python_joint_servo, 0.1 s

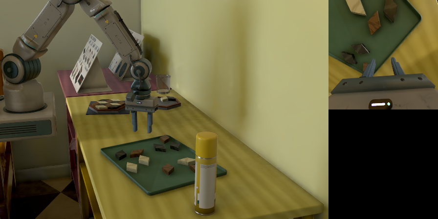R joints 36 36 9 112 -9 33 -79, 476 -226 66, 1 0 -100, -84 54 -1, 45. Torso joints 523. Base. Camera 182 -1650 592, 24 92 -30, 97 -26 0
arm.servo_j([0.626, 0.620, 0.157, 1.952, -0.154, 0.572, -1.374])
arm.gripper.move(0.045)
torso.move(0.523)
base.move(0.000, 0.000, 0.000)

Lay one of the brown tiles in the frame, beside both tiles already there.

arm.servo_j([0.743, 0.641, 0.168, 1.926, -0.183, 0.577, -1.510])
